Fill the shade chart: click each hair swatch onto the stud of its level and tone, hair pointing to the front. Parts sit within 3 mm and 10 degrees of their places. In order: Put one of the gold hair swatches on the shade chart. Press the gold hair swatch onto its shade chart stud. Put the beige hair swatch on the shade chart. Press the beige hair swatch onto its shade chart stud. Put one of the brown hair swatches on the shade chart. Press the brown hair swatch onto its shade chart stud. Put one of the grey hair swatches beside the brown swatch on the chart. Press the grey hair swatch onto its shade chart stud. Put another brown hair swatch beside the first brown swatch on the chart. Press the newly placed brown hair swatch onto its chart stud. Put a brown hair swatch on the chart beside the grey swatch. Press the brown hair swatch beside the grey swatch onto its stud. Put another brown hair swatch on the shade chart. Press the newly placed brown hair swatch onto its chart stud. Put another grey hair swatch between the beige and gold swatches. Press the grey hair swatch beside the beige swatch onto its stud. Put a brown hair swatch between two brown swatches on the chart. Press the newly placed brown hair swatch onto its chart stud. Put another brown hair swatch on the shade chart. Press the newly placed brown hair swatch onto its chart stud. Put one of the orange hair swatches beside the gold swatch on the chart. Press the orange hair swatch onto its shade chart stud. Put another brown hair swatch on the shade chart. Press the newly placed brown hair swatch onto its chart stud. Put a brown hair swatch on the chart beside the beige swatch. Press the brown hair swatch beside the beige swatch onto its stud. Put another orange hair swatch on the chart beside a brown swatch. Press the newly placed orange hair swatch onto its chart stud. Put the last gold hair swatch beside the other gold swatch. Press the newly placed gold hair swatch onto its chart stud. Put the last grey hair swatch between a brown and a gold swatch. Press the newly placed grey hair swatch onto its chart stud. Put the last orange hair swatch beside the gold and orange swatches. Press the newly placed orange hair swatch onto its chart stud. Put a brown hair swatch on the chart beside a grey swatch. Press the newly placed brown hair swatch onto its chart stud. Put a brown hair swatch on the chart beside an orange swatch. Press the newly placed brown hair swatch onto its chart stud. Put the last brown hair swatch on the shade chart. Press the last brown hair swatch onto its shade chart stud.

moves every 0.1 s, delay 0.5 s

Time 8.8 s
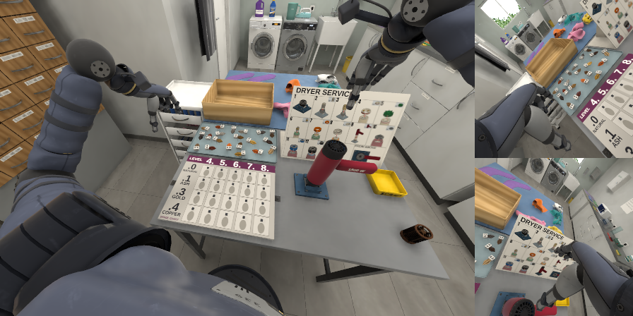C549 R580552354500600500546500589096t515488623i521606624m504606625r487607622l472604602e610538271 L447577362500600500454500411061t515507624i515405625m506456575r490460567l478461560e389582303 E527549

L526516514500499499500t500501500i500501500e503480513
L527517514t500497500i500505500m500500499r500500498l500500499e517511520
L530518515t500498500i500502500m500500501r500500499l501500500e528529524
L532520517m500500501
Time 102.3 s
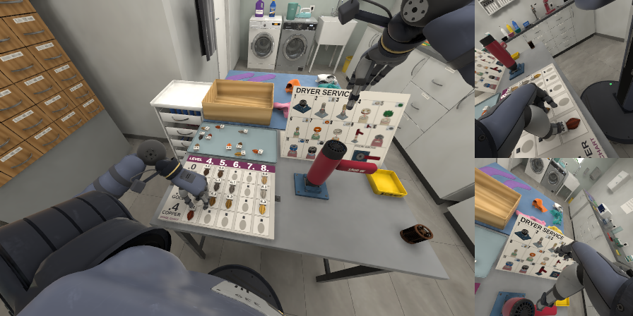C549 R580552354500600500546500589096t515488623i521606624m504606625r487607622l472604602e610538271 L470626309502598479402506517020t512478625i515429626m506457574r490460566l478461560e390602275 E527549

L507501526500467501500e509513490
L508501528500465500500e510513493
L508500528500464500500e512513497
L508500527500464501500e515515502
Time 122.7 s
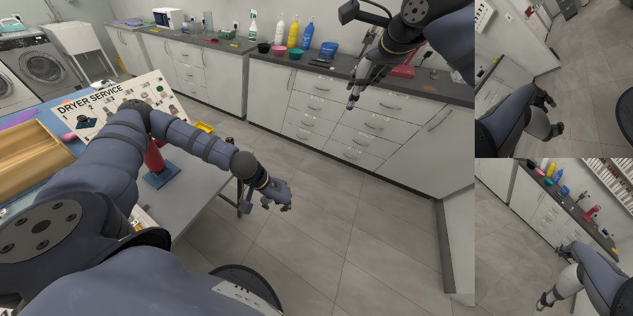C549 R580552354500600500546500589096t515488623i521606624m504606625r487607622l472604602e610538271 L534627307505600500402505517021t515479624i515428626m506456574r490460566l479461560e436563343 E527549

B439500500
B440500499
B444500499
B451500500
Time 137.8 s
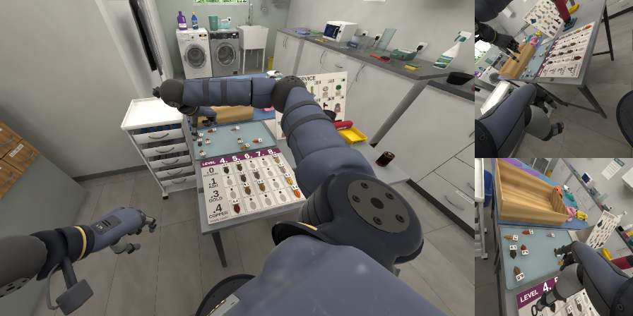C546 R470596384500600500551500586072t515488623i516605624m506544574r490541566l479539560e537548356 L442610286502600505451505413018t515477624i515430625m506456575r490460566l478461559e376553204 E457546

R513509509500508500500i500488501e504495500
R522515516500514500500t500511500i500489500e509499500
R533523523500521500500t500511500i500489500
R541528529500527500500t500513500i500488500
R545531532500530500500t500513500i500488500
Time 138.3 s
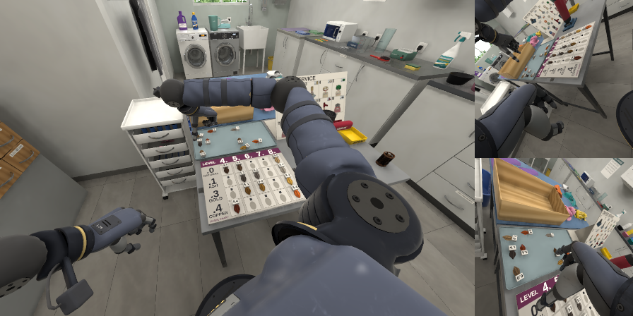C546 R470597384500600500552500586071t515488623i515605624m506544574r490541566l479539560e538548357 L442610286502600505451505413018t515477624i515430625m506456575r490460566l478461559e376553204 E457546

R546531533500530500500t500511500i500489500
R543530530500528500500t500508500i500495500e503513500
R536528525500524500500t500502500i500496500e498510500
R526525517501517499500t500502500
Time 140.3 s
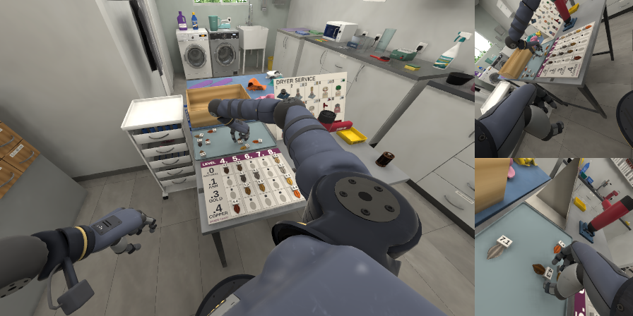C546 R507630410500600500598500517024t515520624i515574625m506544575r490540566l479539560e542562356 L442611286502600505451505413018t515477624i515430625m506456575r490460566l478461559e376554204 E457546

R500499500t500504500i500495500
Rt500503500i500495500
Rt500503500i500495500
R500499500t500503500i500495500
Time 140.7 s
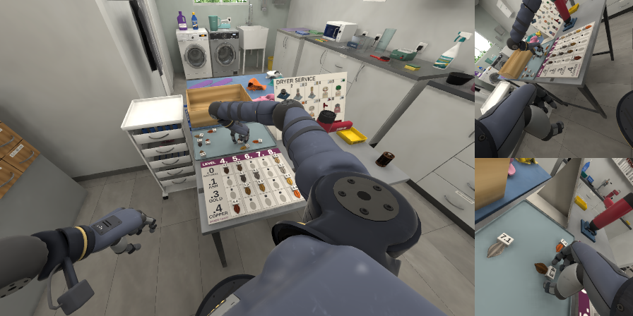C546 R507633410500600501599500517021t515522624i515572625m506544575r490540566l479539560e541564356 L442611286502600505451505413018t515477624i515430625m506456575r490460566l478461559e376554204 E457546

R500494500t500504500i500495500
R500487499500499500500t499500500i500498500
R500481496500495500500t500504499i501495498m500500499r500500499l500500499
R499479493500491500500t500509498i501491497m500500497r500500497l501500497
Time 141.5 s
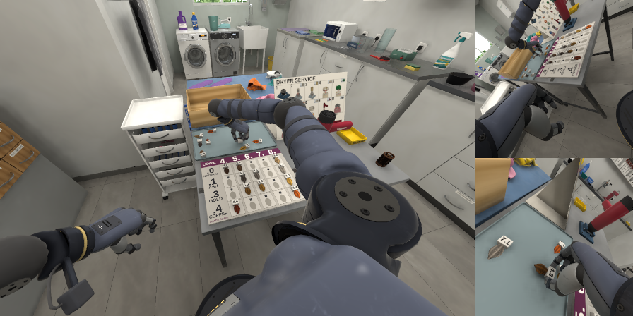C546 R507629410500600500598500519012t515527625i515564626m506544575r490540566l479539560e542562356 L442611286502600505451505413018t515477624i515430625m506456575r490460566l478461559e376554204 E457546

R497500473499466500500m500500497r500500497
R496500472499465500500m500500497r500500497l500500498
R496500472500465500500
R497500473500465500500m500500497r500501497l500501498
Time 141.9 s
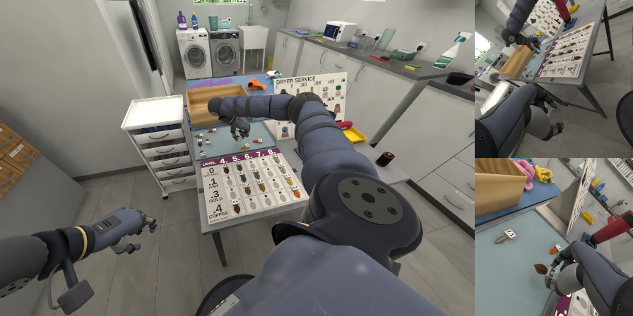C546 R506623404500600501589500546010t515528624i515562625m506544571r490540563l479539557e552558356 L442611286502600505451505413018t515477624i515430625m506456575r490460566l478461559e376554204 E457546

R497501473500465500500
R496500472500465500500m500500497l500501499
R496500472499466500500
R497500473499466500500m500501498r499501499l500501499
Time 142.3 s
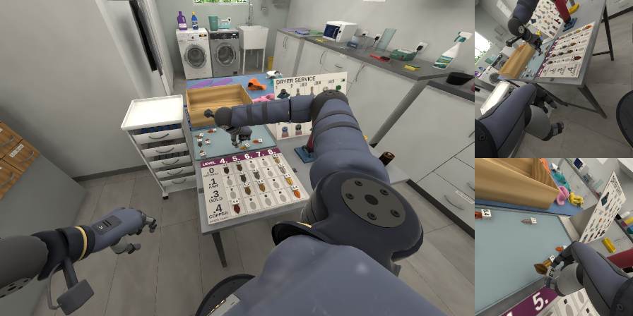C546 R505622392500600500554500584010t516528624i516562625m506544568r490540560l479539554e566555353 L442610286502600505451505413018t515477624i515430625m506456575r490460566l478461559e376554204 E457546

R497500473500465501500
R496500473500465501500
R497500473499465500500r500502499l500501499
R497500473499465500500
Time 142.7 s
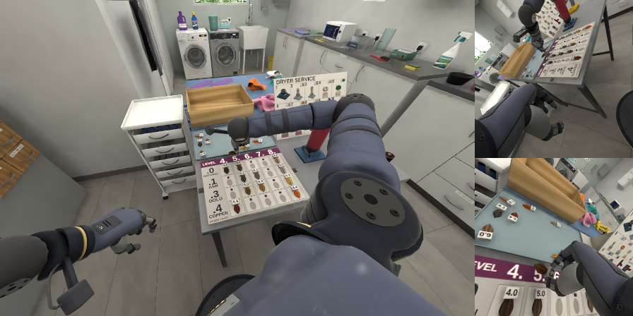C546 R503622380500600501503499600010t516528624i516562625m506544565r491541557l479540552e579555347 L442610286502600505451505413018t515477624i515430625m506456575r490460566l478461559e376554204 E457546

R496500473500465500500
R496500473500465500500
R497500473499465500500
R497500473499465500500
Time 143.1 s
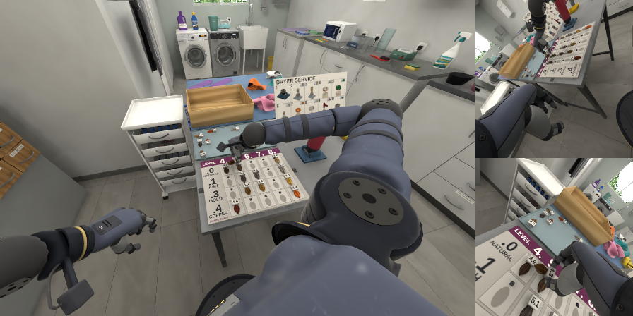C546 R501622368500600500452500588010t516528624i516562625m507545563r490541557l478541551e591555340 L442610286502600505451505413018t515477624i515430625m506456575r490460566l478461559e376554204 E457546

R497500474500465501500
R496500474500465500500
R497502476499469500500
R497505479499473500500
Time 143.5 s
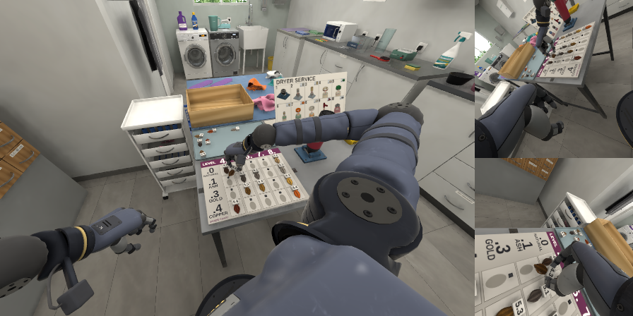C546 R500622355500600500414500551010t516528624i516562625m507545563r490543556l478542550e598555334 L442610286502600505451505413018t515477624i515430625m506456575r490460566l478461559e376554204 E457546

R498509486500480500500
R499512491500488500500
R500512495500494500500
R500509498
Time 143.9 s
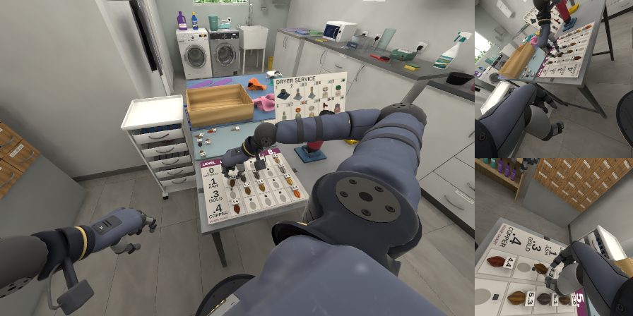C546 R498622345500600500400500507010t516528624i516562625m507545563r490543556l478542550e599555333 L442610286502600505451505413018t515477624i515430625m506456575r490460566l478461559e376554204 E457546

R500505500
hold
hold
hold
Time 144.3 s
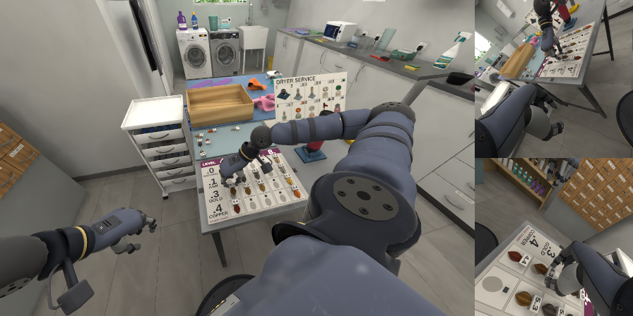C546 R498627338500600500403500476010t516528624i516562625m507545563r490543556l478542550e596555336 L442610286502600505451505413018t515477624i515430625m506456575r490460566l478461559e376554204 E457546

R499502500497500499500
R499504501495500498500
R499505501496500499500
R499505500t501509498i501492498
R500504500t500503499i500497499
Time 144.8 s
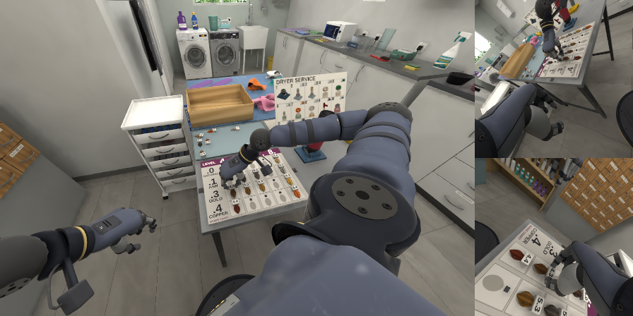C546 R497628338500600500403500475010t516528624i516562625m507545563r490543556l478542550e595556336 L442610286502600505451505413018t515477624i515430625m506456575r490460566l478461559e376554204 E457546

R500502500t500499500i500501500
R500502500t500498500i500502500
Rt500497500i500503500
R500500500t500496500i500504500
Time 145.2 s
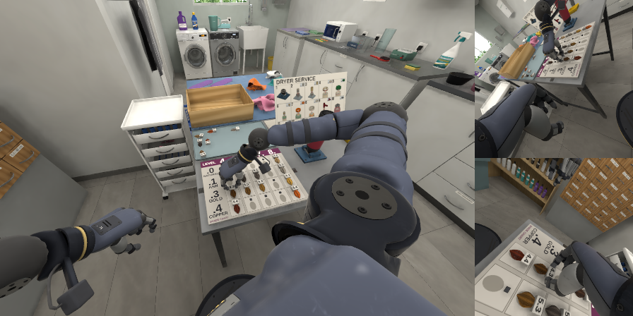C546 R497630338501600495403500475010t516528624i516562625m507545563r490543556l478542550e593556338 L442610286502600505451505413018t515477624i515430625m506456575r490460566l478461559e376554204 E457546

R500498500t500496500i500505500m500499505r500498504l500498504
R500492500t500498500m500498507r500499503l500499503
R500488500m500498508r500498507l501498506
R499488499m500500506r500500504l500499502
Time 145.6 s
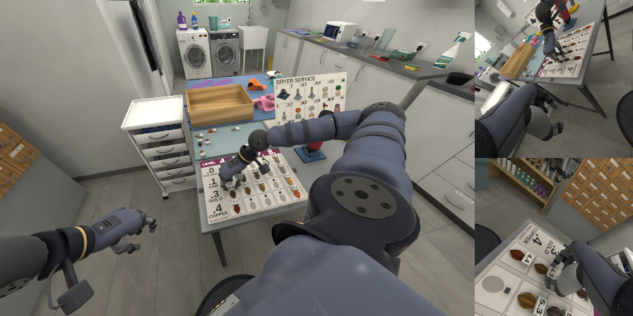C546 R497631338501600494403500475013t515527624i516564625m507545563r490543556l478542550e593557338 L442610286502600505451505413018t515477624i515430625m506456575r490460566l478461559e376554204 E457546

R497490498501500501500m500501504r500500504l501498503
R493494497502500503500i499501500m500500502r500500502l501499503
R489498497502500505500m500500501r500500502
R490502497501500505500m500500501r500500502
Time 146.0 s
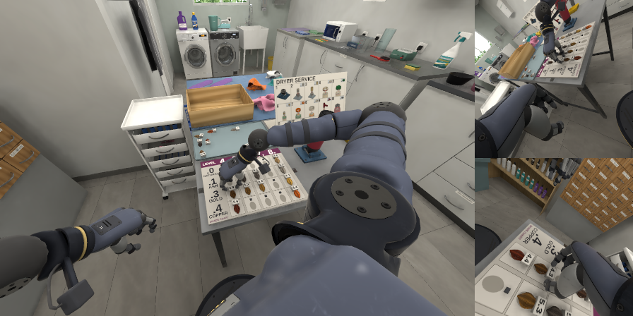C546 R497630338501600494403500475019t515523624i516569625m507544567r490542559l478541553e593556338 L442610286502600505451505413018t515477624i515430625m506456575r490460566l478461559e376554204 E457546

R493504497501500503500r500500502l500500501
R496506498501500502500r500499501
R498508499r500499501
R500508500
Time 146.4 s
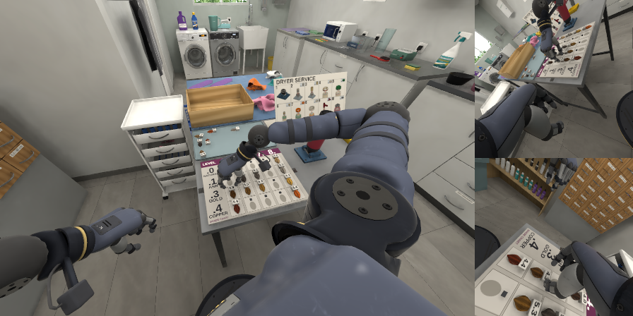C546 R495626338499600496403498475019t515523624i516570625m507543573r490541563l479539557e594556337 L442610286502600505451505413018t515477624i515430625m506456575r490460566l478461559e376554204 E457546

R501512500
R500514501t499501501
R500516501
Rt499502501
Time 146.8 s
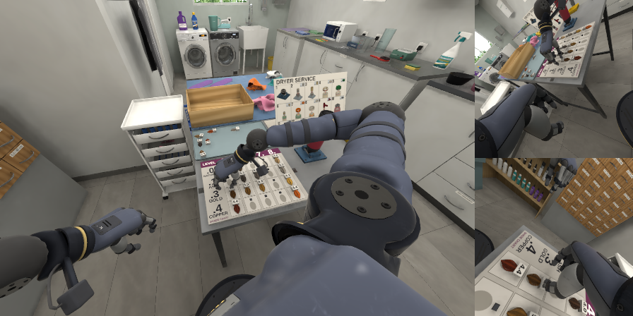C546 R492627336494600498403493475019t515523624i515571625m507543574r490541566l479539559e593557338 L442610286502600505451505413018t515477624i515430625m506456575r490460566l478461559e376554204 E457546

hold
hold
R501510500
R501505500
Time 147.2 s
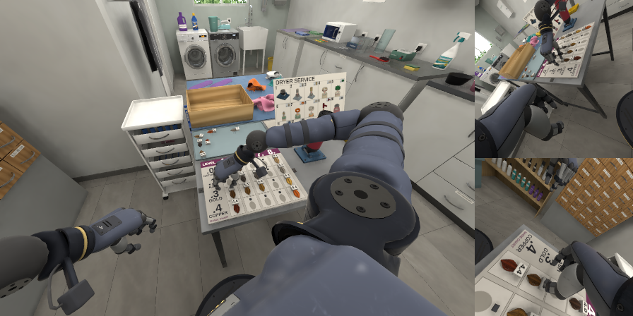C546 R491628337494600499403494475020t515522624i515571625m507543574r490540566l479539559e592557340 L442611287502600505451505413018t515477624i515430625m506456575r490460566l478461559e376554205 E457546

R500501500t499501501
R500497500
R500493500t498501500
R500490501500501501500t500500499
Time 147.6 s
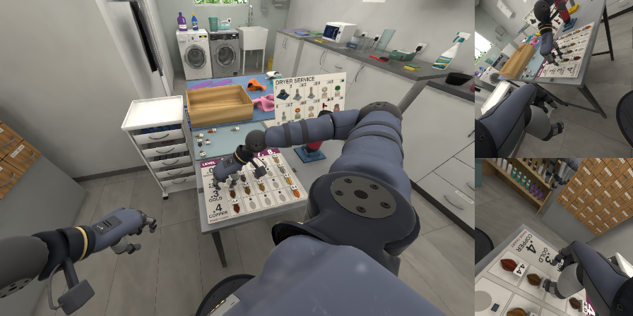C546 R491628338495600499403495475020t516523624i515571625m507543574r490540566l479539559e591557340 L442611287502600505451505413018t515477624i515430625m506456575r490460566l478461559e376554205 E457546

R497489506500504500500
R494490514500508500500t501499500
R488494527500516500500
R483498538500523499500
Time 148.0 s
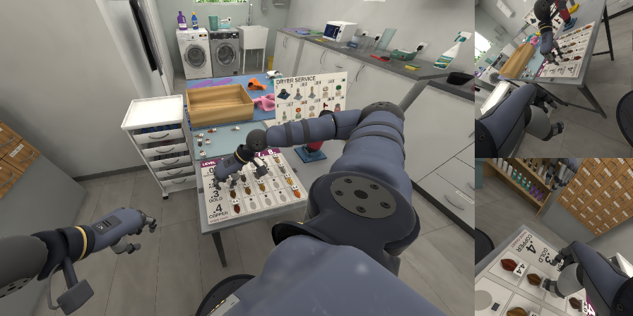C546 R492627337494600498403494475018t515524625i515571625m507543574r490540566l479539559e593557338 L442610286502600505451505413018t515477624i515430625m506456575r490460566l478461559e376553204 E457546

R480500547500529498500
R477501553500533499500
R475500556501535499500e470500519
R474500557501535499500
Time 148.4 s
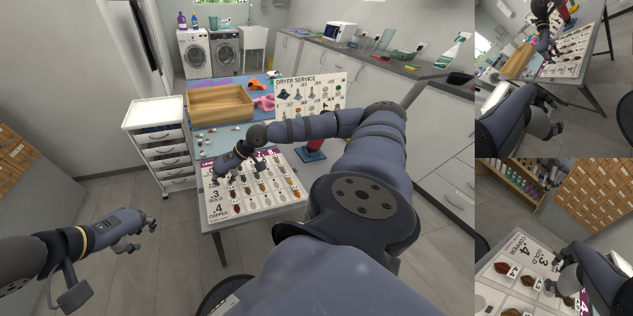C546 R491623339494600498402494479018t515524624i515571625m507543574r490540566l479539559e593556338 L442610286502600505451505413018t515477624i515430625m506456575r490460566l478461559e376553204 E457546

R474499558500535499500
R475500557500536499500
R476500557500536499500
R476500557500536499500
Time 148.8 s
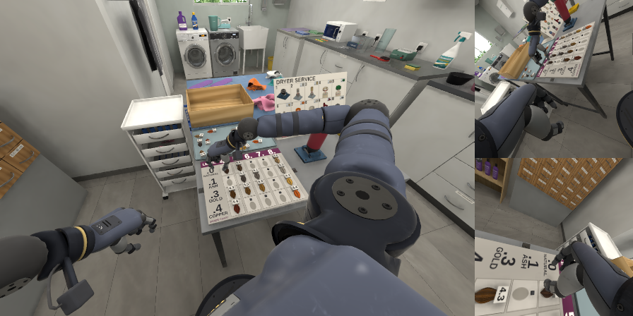C546 R482622359495600500403496523019t515523625i515571625m507543574r490540566l479539559e585558344 L442610286502600505451505413018t515477624i515430625m506456575r490460566l478461559e376554204 E457546

R475500557500535499500e439504511
R475501556500534499500e433502507
R478501551500531499500
R481503543500527499500
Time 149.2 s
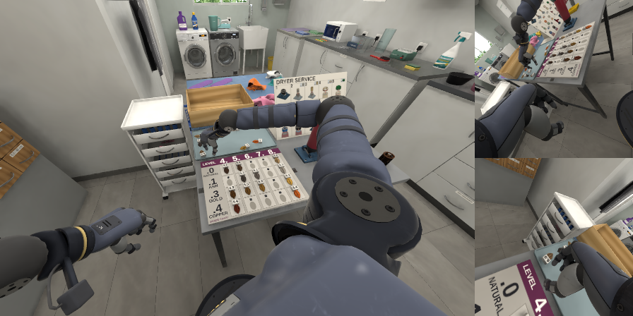C546 R471622384497600501428498569019t515523625i515571625m507543574r490540566l479539559e568559352 L442610286502600505451505413018t515477624i515430625m506456575r490460566l478461559e376554204 E457546

R487508530500520499500
R493512518500512499500
R497512509501506500500
R499509503
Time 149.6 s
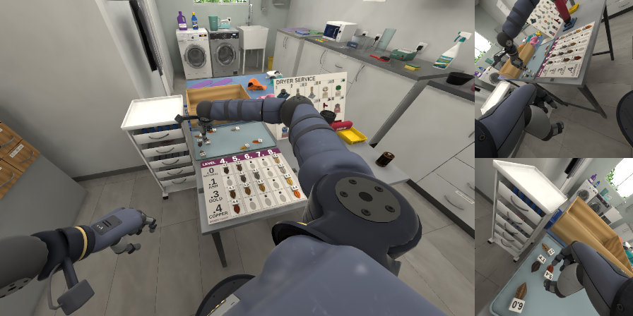C546 R461622409499600500472500596019t515524625i515571625m507543574r490540566l479539559e543561356 L442610286502600505451505413018t515477624i515430625m506456575r490460566l478461559e376554204 E457546

hold
hold
hold
R499506500
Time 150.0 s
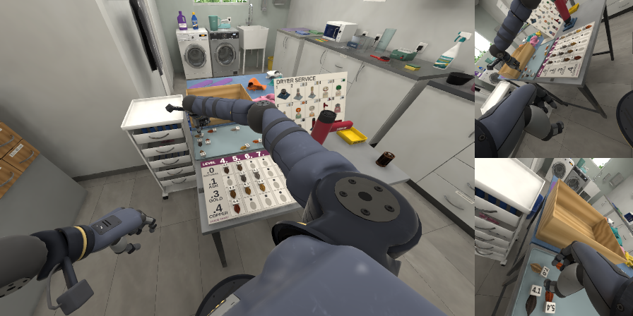C546 R455625423500600499501501600019t515524625i515571625m507543574r490540566l479539559e521564354 L443610286502600505451505413018t515477624i515430625m506456575r490460566l478461559e376553204 E457546

R499511500500499499500
R499512500
R500510500
R501506500
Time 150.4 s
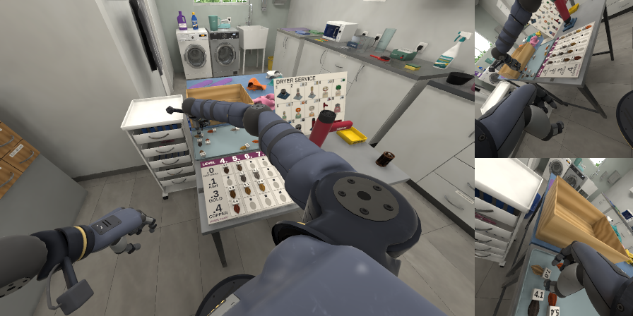C546 R454628424499600500504500600019t515524625i515571625m507543574r490540566l479539559e519565353 L442610286502600505451505413018t515477624i515430625m506456575r490460566l478461559e376553204 E457546

Rt500505500i500495500
R500499500t500506500
Rt500506500i500494500
R500498500t500505500i501494500
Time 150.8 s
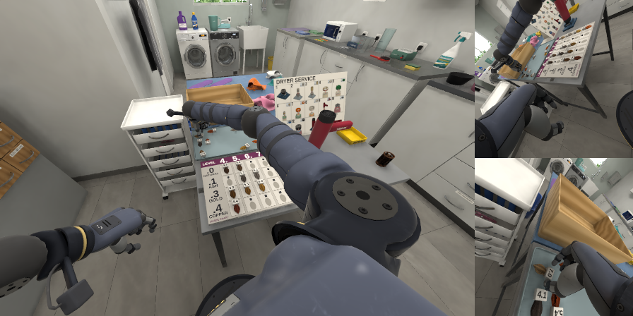C546 R454631424500600500503500600019t515524625i515571625m507543574r490540566l479539559e517567352 L442610286502600505451505413018t515477624i515430625m506456575r490460566l478461559e376553204 E457546

R500498500t500505500i501494500
R500494500t500503499i500496499
R502488499500499500500t501508497i501493497m500500498r500500498l500501499
R507481497500496500500t501512496i501489496m500500497r500500497l501500497
